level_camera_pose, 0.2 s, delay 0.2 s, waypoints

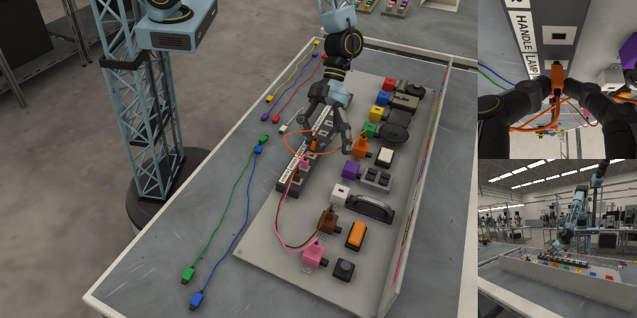R 223 682 796, -26 78 -57, 88 -5 -47, 8, tips 0 -17 175, 30 94 177, 0 14 177, -30 94 176. Base. Camera 773, 0 69 72, 100 0 0
R556670449474578443588495453008t500500500i500500500m500500500r500500500 B500500500

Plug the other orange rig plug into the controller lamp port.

R554668447474578443588495453000t500517493m500474488r500499500
